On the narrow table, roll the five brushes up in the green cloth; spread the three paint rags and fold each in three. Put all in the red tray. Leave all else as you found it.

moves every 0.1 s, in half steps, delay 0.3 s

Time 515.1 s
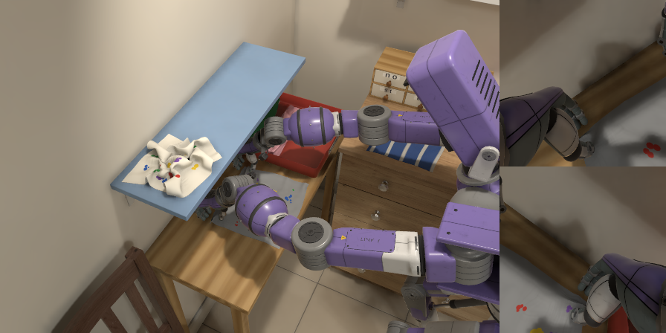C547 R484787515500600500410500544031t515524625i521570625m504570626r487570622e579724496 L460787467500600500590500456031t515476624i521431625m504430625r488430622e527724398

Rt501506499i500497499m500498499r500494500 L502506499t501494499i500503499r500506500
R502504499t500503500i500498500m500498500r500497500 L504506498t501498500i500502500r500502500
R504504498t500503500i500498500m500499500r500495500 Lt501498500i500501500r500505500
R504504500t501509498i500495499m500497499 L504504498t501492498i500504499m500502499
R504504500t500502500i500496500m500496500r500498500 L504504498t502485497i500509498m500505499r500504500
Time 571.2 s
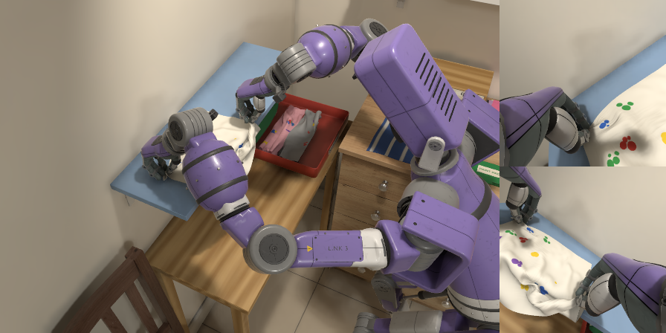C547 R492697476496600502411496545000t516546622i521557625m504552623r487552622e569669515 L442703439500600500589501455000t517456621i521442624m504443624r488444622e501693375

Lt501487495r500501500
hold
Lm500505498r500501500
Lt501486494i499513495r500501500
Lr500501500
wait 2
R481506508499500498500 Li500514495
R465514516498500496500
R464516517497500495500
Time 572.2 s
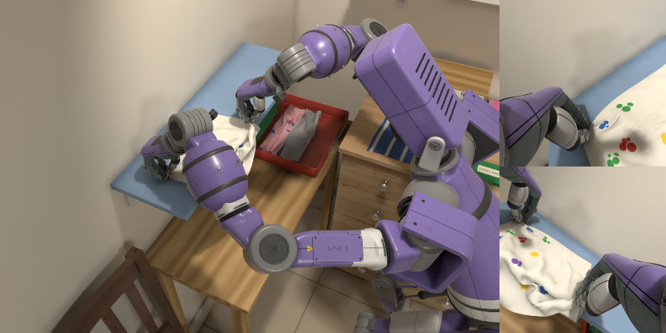C547 R492697476496600502411496545000t516546622i521557625m504552623r487552622e569669515 L442703439500600501589501455000t516455622i520442625m504445624r488448622e501693375

R469512514498500496500i499487495 Lr500501500
R481506508499500498500t501509496i499490497m500501501r500501500 Lm500504498
R491502505t500498500i500497499m500504502r500505500
R496500502t500490502i500501500m500506502r500507500
R496500502t500490502i500502500
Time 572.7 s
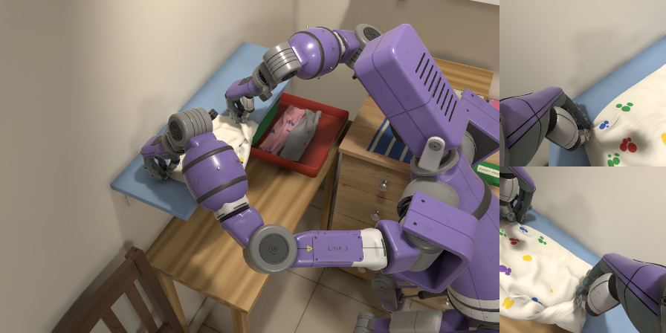C547 R485700479500600500411500545000t516546622i521557625m504552623r487552622e566672513 L442703439500600501589501455000t517456622i522442625m504446624r488448622e501693375

R496500502t500488502i500505500m500505501r500505500
Rt500494501i500503500
R498500501t500496500i500504500m500504500r500504500
Rm500503500
hold
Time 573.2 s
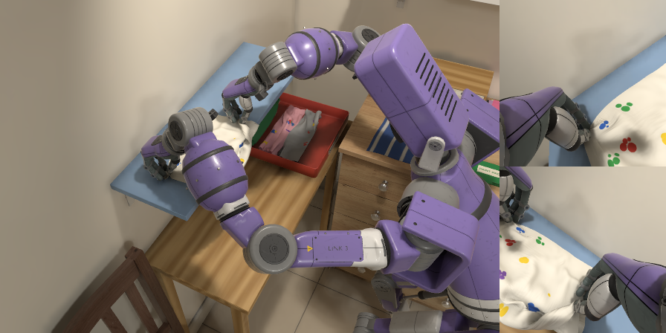C547 R484700480500600500411500546010t515534624i521559625m504559625r487560622e565672512 L442703439500600501589501455000t517456622i522442625m504446624r488449622e501693375

hold
hold
hold
hold
hold
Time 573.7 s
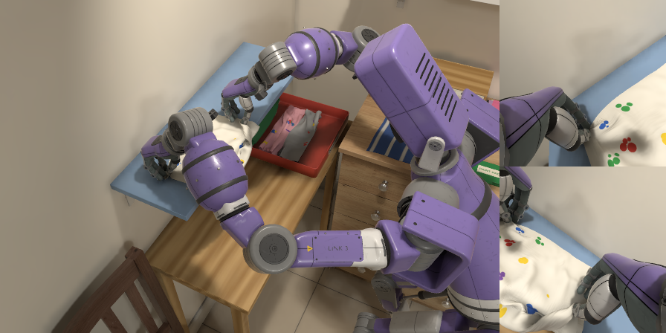C547 R484700480500600500411500546018t515531624i521563625m504563625r487564622e565672512 L442703439500600501589501455000t517456622i522442625m504446624r488449622e501693375

hold
hold
hold
R498498501t500499500i500501500m500501500r500501500
R493490504t500498500i500502500r500502500
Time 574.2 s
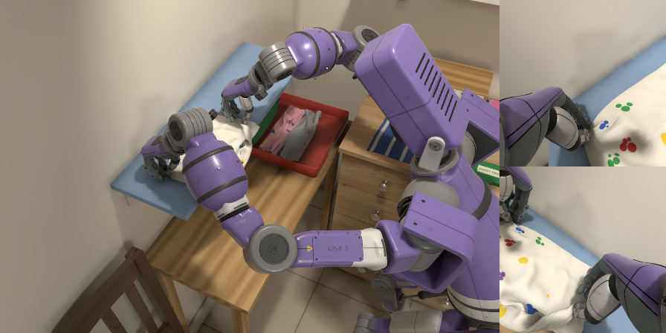C547 R484700480500600500411500546018t515531624i521563625m504563625r487564622e565672512 L442703439500600501589501455000t517456622i522442625m504446624r488449622e501693375

R487480505t500497500i500503500m500503500r500503500
R481478508
R478482509t500497500i500503500m500503500r500503500
R467492515m500502500
R455500521t500497500i500503500m500503500r500503500
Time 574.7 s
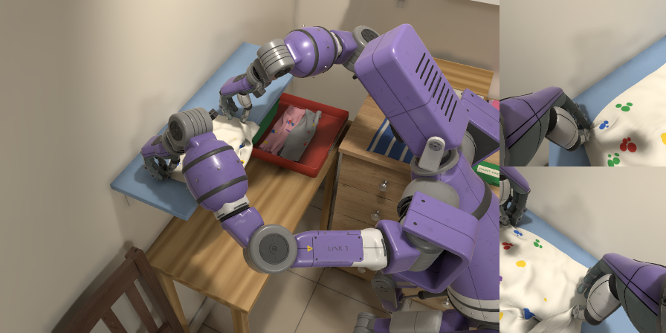C547 R483699481500600500411500546020t515529624i521564625m504564625r487565622e564671511 L442703439500600501589501455000t517456622i522442625m504446624r488449622e501693375

R447504523t500497500
R449504522
R457506518
R467510515
R472512512
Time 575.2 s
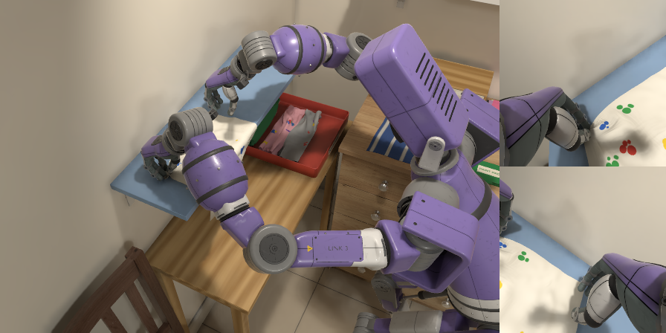C547 R472696486500600500411501546029t515525624i521569625m504569625r487570622e559672503 L442703439500600501589501455000t517456622i522442625m504446624r488449622e501693375

R476512510
R486506507
hold
hold
hold
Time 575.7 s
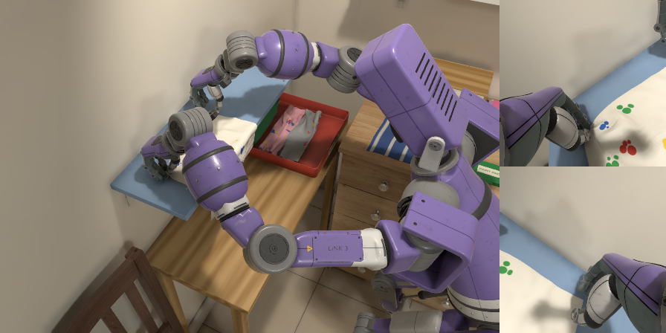C547 R463698490500600500411500545031t515524624i521570625m504570625r487570622e554675495 L442703439500600501589501455000t517456622i522442625m504446624r488449622e501693375

hold
hold
hold
hold
hold
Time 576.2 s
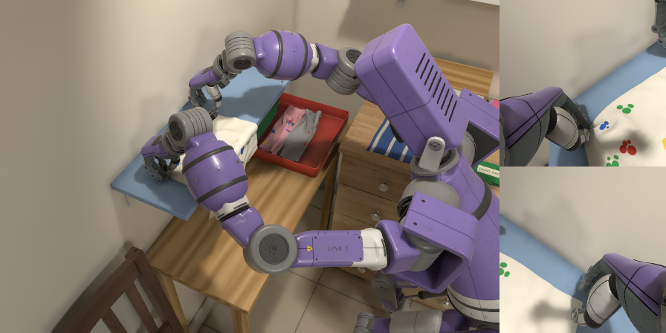C547 R463698490500600500411500545031t515524624i521570625m504570625r487570622e554675494 L442703439500600501589501455000t517456622i522442625m504446624r488449622e501693375

hold
hold
hold
hold
hold
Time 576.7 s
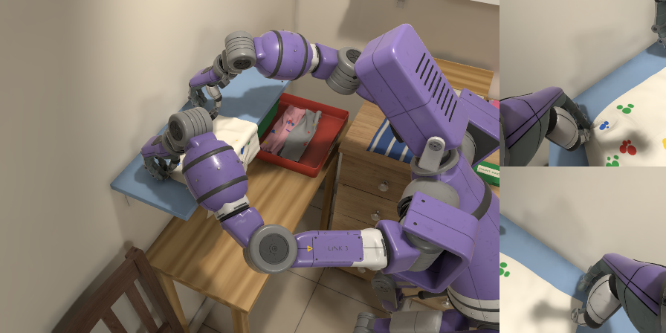C547 R463698490500600500411500546031t515524624i521570625m504570625r487570622e554675494 L442703439500600501589501455000t517456622i522442625m504446624r488449622e501693375

hold
hold
hold
hold
hold
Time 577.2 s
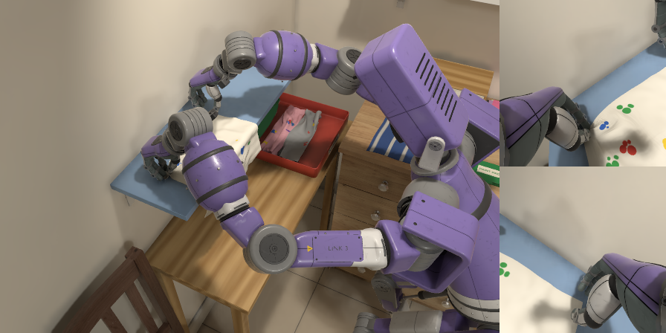C547 R463698490500600500411500546031t515524624i521570625m504570625r487570622e554675494 L442703439500600501589501455000t517456622i522442625m504446624r488449622e501693375

hold
hold
hold
hold
hold
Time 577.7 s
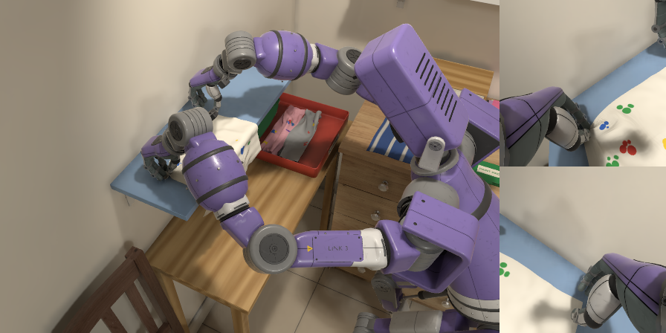C547 R463698490500600500411500546031t515524624i521570625m504570625r487570622e554675494 L442703439500600501589501455000t517456622i522442625m504446624r488449622e501693375

hold
hold
hold
hold
hold
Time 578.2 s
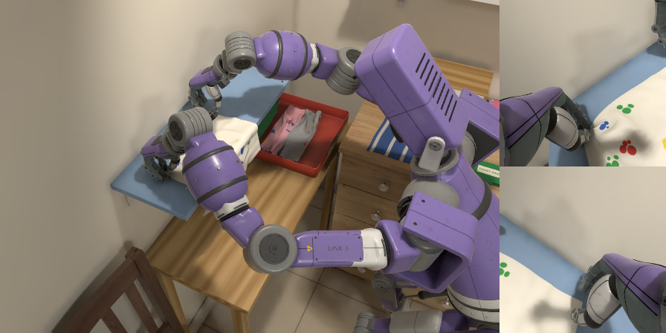C547 R463698490500600500411500546031t515524624i521570625m504570625r487570622e554675494 L442703439500600501589501455000t517456622i522442625m504446624r488449622e501693375

hold
hold
hold
hold
hold
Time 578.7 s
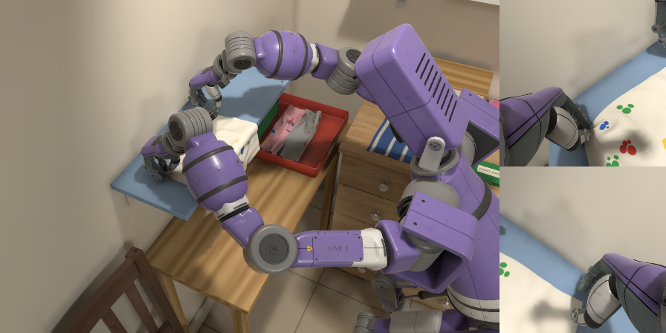C547 R463698490500600500411500546031t515524624i521570625m504570625r487570622e554675494 L442703439500600501589501455000t517456622i522442625m504446624r488449622e501693375

hold
hold
R498514496
R497526495e501504511
R498524496
R500512500
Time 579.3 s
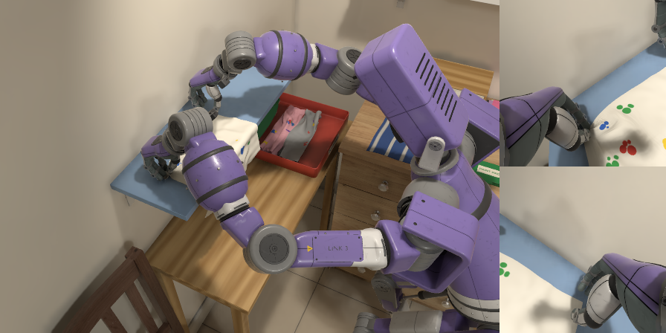C547 R463698490500600500411500546031t515524624i521570625m504570625r487570622e554675494 L442703439500600501589501455000t517456622i522442625m504446624r488449622e501693375

R500508500
R500506500t500502500i500498500m500498500r500498500
R502504499t501505500r500494500
R502504499t501501500i500499500m500498500r500497500
R502504499t501502500i500499500r500496500
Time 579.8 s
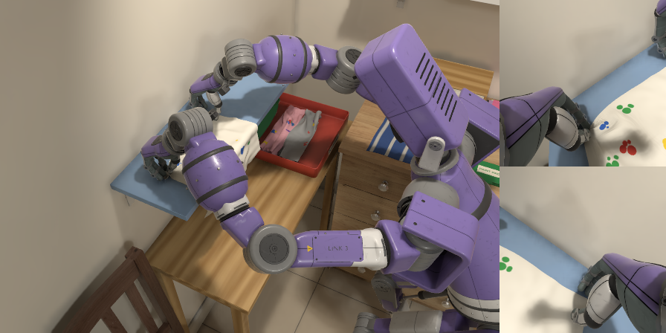C547 R462703489500600500411500546031t515524624i521570625m504570625r487570622e554677497 L442703439500600501589501455000t517456622i522442625m504446624r488449622e501693375

R502504499t501508498i500495499m500497499r500497500
R501504497t500503500i500496500m500496500r500498500
R501504497t500502501i500497500m500495500r500497500
R504502498i500497500
R504502498t500501501i500496500m500495500r500496500
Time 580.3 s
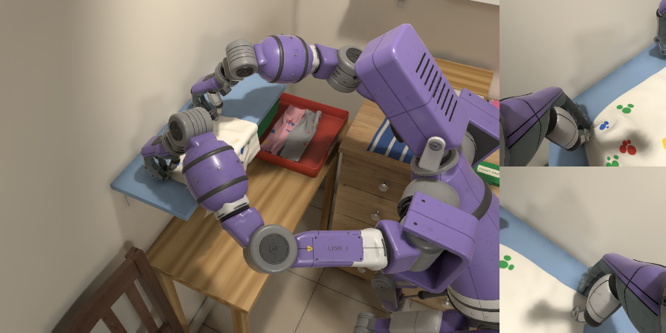C547 R463703489500600500411500546024t515528624i521566625m504567625r487564622e555677498 L442703439500600501589501455000t517456622i522442625m504446624r488449622e501693375

R504504498t500502500
R504504498t500502500i500497500m500495500r500496500
Rt500502501i500496500m500497500
R502504499m500495500r500496500
R504504498t500503500i500496500m500495500r500494500
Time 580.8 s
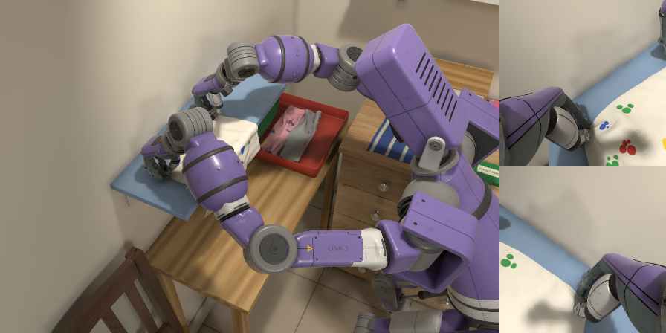C547 R464703488500600500411500546011t515534624i521561625m504560625r487560622e556676499 L442703439500600501589501455000t517456622i522442625m504446624r488449622e501693375

R504504498t500504500i500496500m500495500r500494500
Ri500495500m500495500r500494500
Rt500503501i500495500m500495500r500495499
Rt500504500i500494499m500495499
Rt500506500i500494499
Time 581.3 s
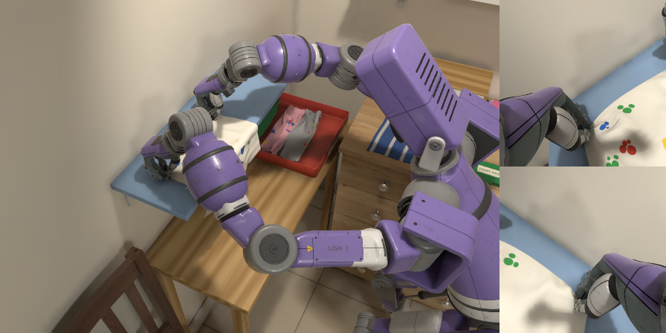C547 R465703488500600500411500546000t515539624i521556625m504553625r487552622e556676500 L442703439500600501589501455000t517456622i522442625m504446624r488449622e501693375

Rm501497499
Rt500512496i499493498m501494498
Rt501521491i499489495m501492496
Rt502526488i498486494m501491495
Rt503524489
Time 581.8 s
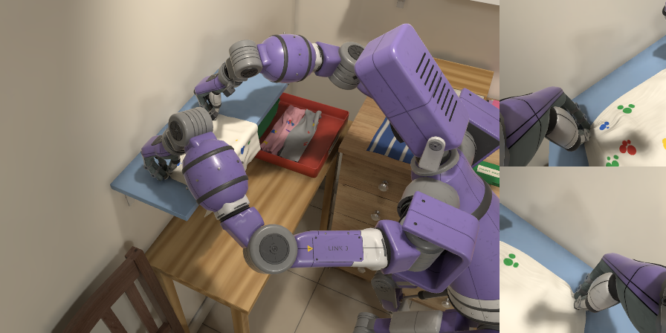C547 R465703488500600500411500546000t516541626i521551626m504550626r487548621e556676500 L442703439500600501589501455000t517456622i522442625m504446624r488449622e501693375

hold
hold
hold
hold
R499500498 L500498500
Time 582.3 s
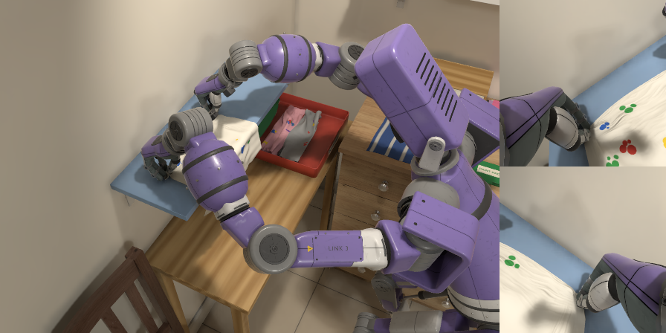C547 R465703488500600500411500546000t513544624i517552626m505547625r487548621e556676500 L442703439500600501589501455000t517456622i522442625m504446624r488449622e501693375

R501496497501500502500 L502494499
R503492496 L504490500501500502500
R505488497501500502500 L504486500
R507484496501500502500 L505484497501500502500
R507484496501500502500t504522490 L505484497501500502500
R507484496501500502500 L507484496501500502500
R507482496501500502500 L507484496501500502500
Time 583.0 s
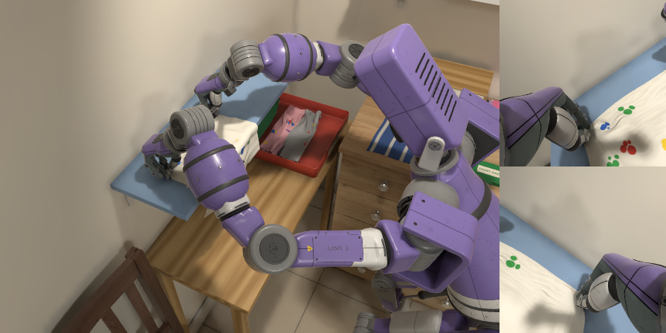C547 R466702487499600500411499546000t513545624i517552626m505547625r487548621e557675501 L442701439499600501589501455000t517456622i522442625m504447624r488449622e501692374

R505488497 L505490497501500502500
hold
Rt501499500i504498499m499503500r500503500
Rt501498500i504499500m499504500
hold
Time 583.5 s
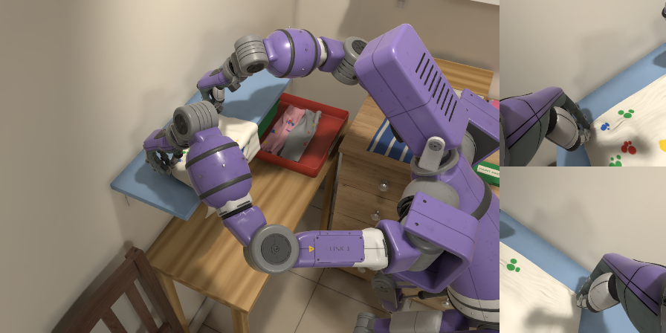C547 R468697486497600501411497546000t513545624i517552626m505547625r487548621e558673501 L444697438497600502589503455000t517456622i522442625m504447624r488449622e502690373

Rt501501499i501497499
Rt501503499i500497499m499500500
Ri500497499m500499500
hold
R498502501t501501499i500500499m500501500r500502500
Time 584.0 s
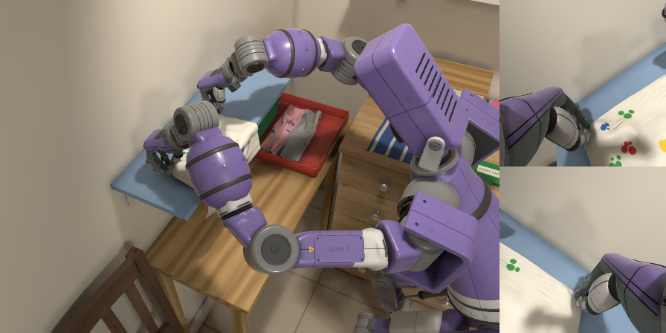C547 R468697486497600501411497545000t514543624i522552626m504551625r487550621e558673501 L444697438497600502589503455000t517456622i522442625m504447624r488449622e502691373

R496504502t501498500i500502500m500502500r500503500
R496504502t500490500i501511501m500509500r500509500
R496502502t500495500i500504500m501504500r500504500
R496502500t500492500i499506499m501507500r500507500
R494504501t500497500i499501499m500503500r500503500
R494504501t501492501i499507500m500508500r500508500
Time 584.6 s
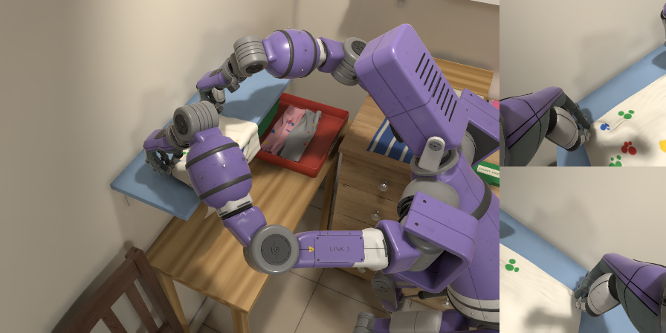C547 R467698486497600501411497545000t515540624i522556626m503554625r487555621e558674501 L444697438497600502589503455000t517456622i522442625m504447624r488449622e502691373

R496504502t501497500i500503500m500503500r500503500
R496502502t500493501i500507500m500507500r500507500
R496502502t500494500i500506500m500507500r500507500
R497502499
hold
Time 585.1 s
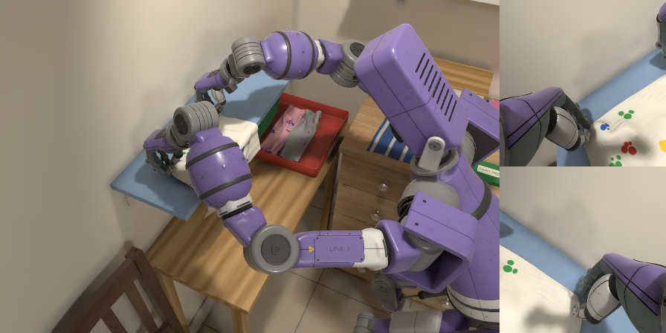C547 R466699487497600501411497545018t515530624i521563625m504563625r487564621e557674500 L444697438497600502589503455000t517456622i522442625m504447624r488449622e502691373

Ri500501500
Rt500499500
R500502500
R497512499
R495520498
R495520498
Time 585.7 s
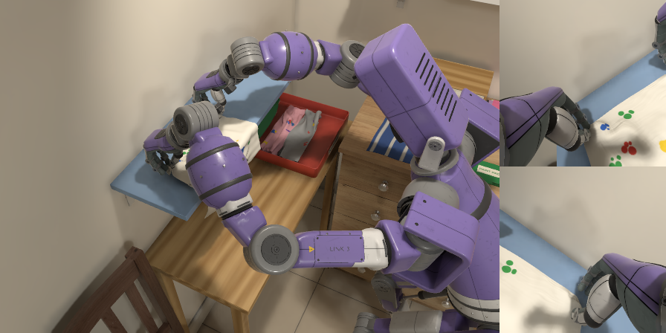C547 R465699487497600501411497545031t515524624i521570626m504570625r487571621e557675499 L444697438497600502589503455000t517456622i522442625m504447624r488449622e502691373

R497514499
R500508500
R502506499t500502500i500498500m500498500r500498500
R502506499t501505499i500497499r500493500
R502506499t500501500i500498500m500498500r500499500
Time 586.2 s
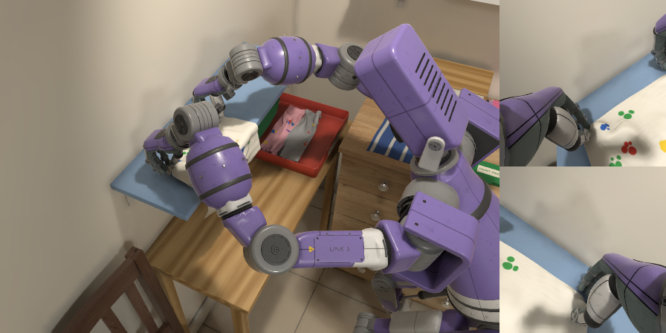C547 R464703486497600501411497545031t515524624i521570626m504570625r487571621e556677500 L444697438497600502589503455000t517456622i522442625m504447624r488449622e502691373

R502506499t500501500i500499500r501496500
R503504501t501506499i500496499m500498499r501497500
R504504500t502513497i499491498m500496499r500496500
R504504498t502520494i499488497m500494498r500497500
R502502499m500494498
